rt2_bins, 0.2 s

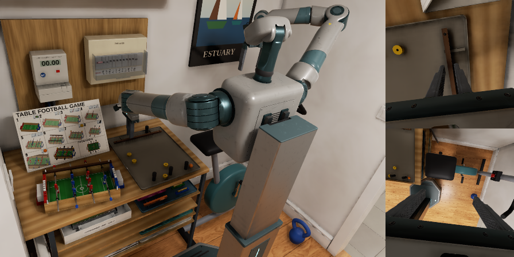R 462 -388 1376, 0 0 -100, 0 -100 0, 128. L 759 172 889, 0 0 -100, 100 0 0, 25. Base. Camera -569 806 1903, 65 -54 -53, -57 -81 14

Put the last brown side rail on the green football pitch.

0 128 128 128 128 128 128 0 128 127 124 128 128 128 205 128 128 128
